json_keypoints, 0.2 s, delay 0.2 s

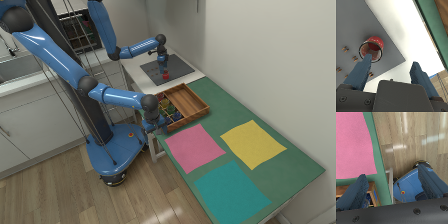R 636 -151 162, 0 0 -100, -50 -87 0, 94. L 339 425 127, 1 -1 -100, 24 -97 1, 76. Base. Camera 1019 -601 920, -39 58 -71, 87 49 -7
{"right": {"points": [635.8, -150.9, 281.7, 664.1, -101.6, 161.7, 607.2, -200.4, 161.8]}, "left": {"points": [338.0, 426.2, 247.2, 350.5, 379.0, 127.6, 327.3, 471.9, 126.8]}, "base": [0.0, 0.0, 0.000]}

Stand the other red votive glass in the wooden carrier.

{"right": {"points": [636.0, -150.9, 281.8, 664.3, -101.6, 161.7, 607.4, -200.4, 161.9]}, "left": {"points": [319.8, 468.3, 228.0, 331.8, 422.0, 108.0, 308.7, 514.9, 108.0]}, "base": [0.0, 0.1, 0.000]}
